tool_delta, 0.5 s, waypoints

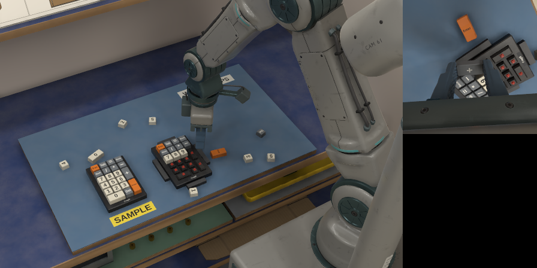R 28 1030 993, -1 100 1, -3 0 -100, 36. Camera 1104, 2 72 70, 100 -3 0

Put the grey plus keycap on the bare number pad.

R482519508500500439464
